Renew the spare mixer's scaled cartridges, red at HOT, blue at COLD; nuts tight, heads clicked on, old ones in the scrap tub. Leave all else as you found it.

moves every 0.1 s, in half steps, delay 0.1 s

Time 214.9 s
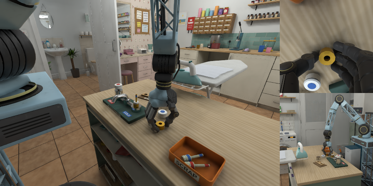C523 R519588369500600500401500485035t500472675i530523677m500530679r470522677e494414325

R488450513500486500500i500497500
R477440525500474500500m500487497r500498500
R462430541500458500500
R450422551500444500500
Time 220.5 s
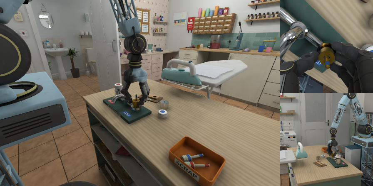C523 R490575400500600500595500470035t500470676i530521677m500528679r470520677e450400376

R500502500500616500500r500502500
R500500500500614500500t500505499r500501500
R500500500500610500500t500506499i500499500m500492498
R500500500498610499500t500508498r500498500
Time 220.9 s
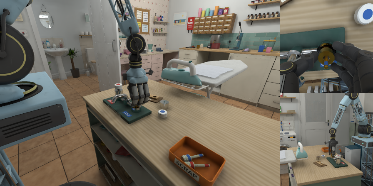C523 R490575400499600500540501408035t500470676i530523678m500528679r470522678e443401385

R500500500498610499500m500491498
R500500500498608499500t500506498m500492498r500499499
R500500500500606500500t500504499m500493498r500501500
R500500500501602498500i500501500
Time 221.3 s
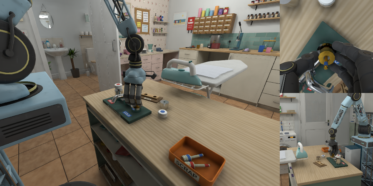C523 R490575400500600500462500407035t500471676i530522678m500529679r470521677e434405394

R500500500498588499500t500503499
R500500500498568499500r500501500
R500500500500538500500t500504499
Rt500505499m500491498
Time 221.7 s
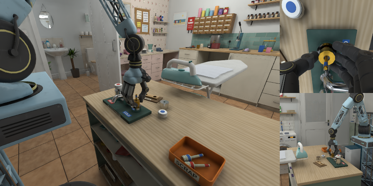C523 R490575400500600499417500444035t500470676i530522678m500529679r470522677e427409401

R500500500500502500500t500506499i500499500r500499500
hold
hold
R500500500500504500500t500504499m500494499
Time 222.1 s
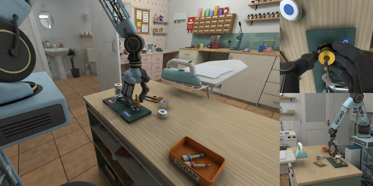C523 R490575400500600500416500446035t500471676i530522678m500529679r470522677e427409402

R500500500500508500500t500501500m500498500
R500500500500508500500t500499500i500501500m500500499r500501500
R500500500500500500500m500501500r500502500
R500500500500474500500t500499500i500502500
